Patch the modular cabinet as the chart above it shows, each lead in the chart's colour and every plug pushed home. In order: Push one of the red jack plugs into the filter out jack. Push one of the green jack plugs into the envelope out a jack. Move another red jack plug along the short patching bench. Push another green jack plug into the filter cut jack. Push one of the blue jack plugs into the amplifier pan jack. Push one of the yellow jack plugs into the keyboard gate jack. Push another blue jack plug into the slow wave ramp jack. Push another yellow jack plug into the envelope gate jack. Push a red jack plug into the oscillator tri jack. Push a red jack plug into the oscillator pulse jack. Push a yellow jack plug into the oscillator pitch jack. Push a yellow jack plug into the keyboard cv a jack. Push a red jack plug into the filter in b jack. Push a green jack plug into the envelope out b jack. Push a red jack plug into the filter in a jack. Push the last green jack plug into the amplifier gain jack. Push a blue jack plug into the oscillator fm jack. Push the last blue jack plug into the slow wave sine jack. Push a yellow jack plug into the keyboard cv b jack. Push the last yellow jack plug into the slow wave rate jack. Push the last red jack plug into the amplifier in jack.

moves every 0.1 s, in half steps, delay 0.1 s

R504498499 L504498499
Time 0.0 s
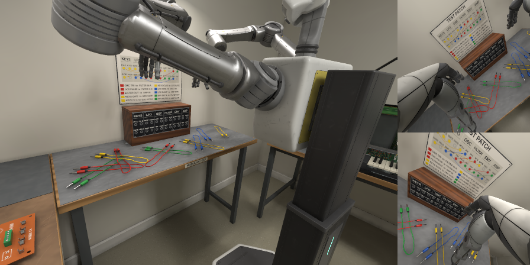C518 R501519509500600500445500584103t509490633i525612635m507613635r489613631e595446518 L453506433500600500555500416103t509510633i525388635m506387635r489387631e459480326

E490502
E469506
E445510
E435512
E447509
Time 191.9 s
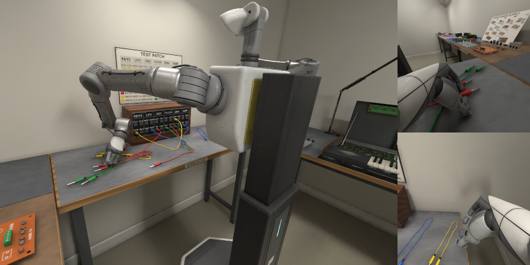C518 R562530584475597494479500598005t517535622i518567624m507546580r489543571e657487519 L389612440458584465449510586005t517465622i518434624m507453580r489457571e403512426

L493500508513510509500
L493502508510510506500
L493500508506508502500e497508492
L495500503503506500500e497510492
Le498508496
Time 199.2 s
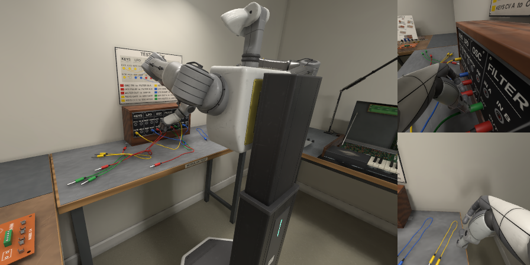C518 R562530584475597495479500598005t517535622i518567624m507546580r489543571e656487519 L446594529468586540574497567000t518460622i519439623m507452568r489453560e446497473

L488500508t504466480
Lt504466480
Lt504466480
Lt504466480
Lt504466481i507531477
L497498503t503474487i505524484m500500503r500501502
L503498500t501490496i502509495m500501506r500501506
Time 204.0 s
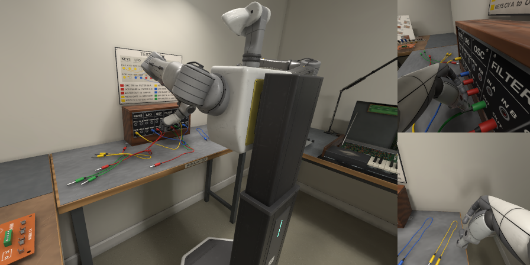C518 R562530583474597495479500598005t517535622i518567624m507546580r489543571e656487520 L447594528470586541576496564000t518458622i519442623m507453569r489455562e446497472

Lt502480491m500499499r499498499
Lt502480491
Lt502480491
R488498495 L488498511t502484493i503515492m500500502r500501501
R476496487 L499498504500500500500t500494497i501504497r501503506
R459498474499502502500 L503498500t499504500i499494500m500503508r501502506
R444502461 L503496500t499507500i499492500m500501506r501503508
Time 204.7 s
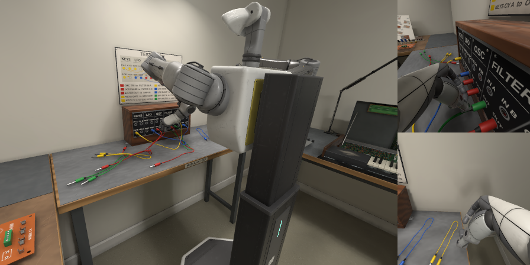C518 R560530582475597495479500598005t517535622i518567624m507546580r489543571e655486521 L447594528469586541577497564000t518458622i519441623m507451569r489454562e446497473

R428508445500502503500 L503490497t499509501i499493501r500501506
R412514434499502504500 L505482491t498509501m500500502r500501505
R403520429500504506500 L508468478t499504500i500499500m500500502
R399522427500504506500 L510452464t500499500m500500502
R400524429499504507500e406456556 L503438444498504499500i500501500m500500502
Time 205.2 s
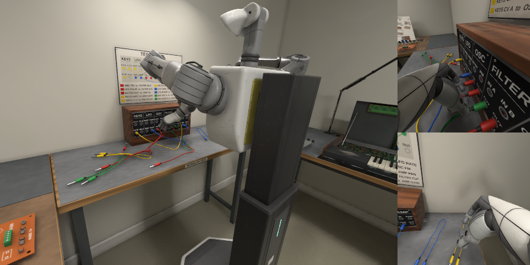C518 R540533570472596495482500598005t517535622i518567624m507546580r489543571e645480530 L448591527470586541577496564007t517467622i518433624m507453576r489457571e445493472

R400526429498504506500 L492428430498510499500m500500502
R400524429499504507500 L476422415496518499500m500500502
R400526429499506507500 L461420405493528496500m500500502
R402528430499506507500e362468542 L451420401490536496500m500500502
R402530430499506507500e352476533 L445422399487542497500e436412367
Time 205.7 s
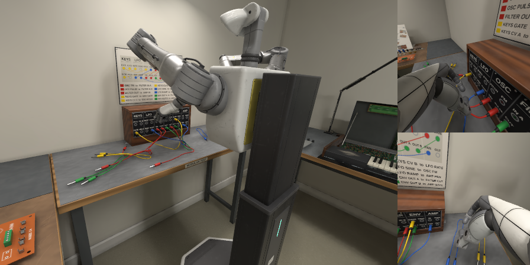C518 R513541553466594495486500599005t517535622i518567624m507546580r489543571e616469544 L445573509476587543584497554005t517465622i518434624m507453579r489457571e434474457

R402528430501506508500e349486524 L439428399487546497500e440422347
R402530430499506510500e346498515 L436430399487550497500e440436323
R403530431498504509500e347506505 L434432402486550498500e448454304
R403530431499504507500e349514496 L433434404486550501500e460474287
R403530431501506508500e350520486 L431436403487548502500e474500278
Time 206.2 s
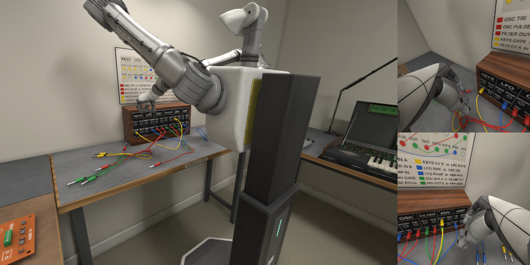C518 R487549535459591496490500600005t517535622i518567624m507546580r489543571e577466550 L429554483496592539599498514005t517465622i518434624m507453580r489457571e418455414

R403532431501506508500e355530477 L430438404487546502500
R406534431501506508500e366532468 L428440406487544502500e496568279
R405534433499504507500e376538463 L429440408489540504500
R405534433499504507500e382540456 L435446414492532503500
R406534434499504507500e389542448 L444454427495524503500
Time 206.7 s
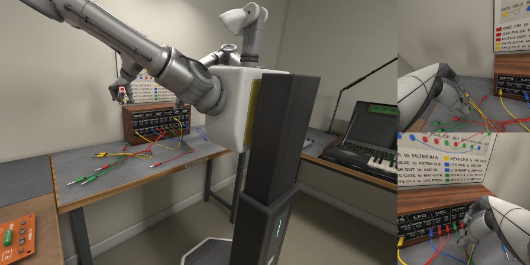C518 R461558518454589498495500600005t517535622i518567624m507546580r489543571e540472543 L411539459508596528597499474005t517465622i518434624m507453580r489457571e415465356

R408534438501504508500 L459466446497514503500
R408536438501504508500 L470474461
R417534443 L481484476499502502500
R430530452499502504500 L491490486
R447522464
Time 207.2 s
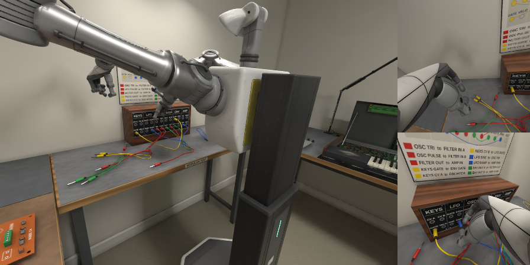C518 R435567501450586500499500600005t517535622i518567624m507546580r489543571e514484529 L400531445510596525593500463005t517465622i518434624m507453580r489457571e420479336

R463518476 L504496498
R479512487500500503500
R492508493
R500502497500500503500
hold
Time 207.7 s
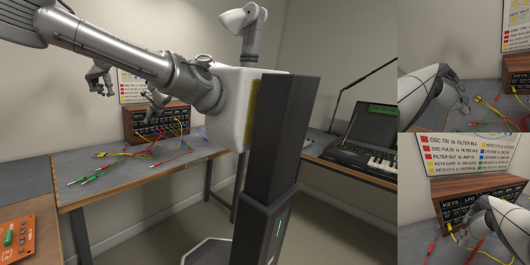C518 R425572495448586500500500600005t517535622i518567624m507546580r489543571e506490522 L399530444510597524593500463005t517465622i518434624m507453580r489457571e421480335

R503498500 L503498500
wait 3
R504498501
R507498504 L507496501
R507498504
hold
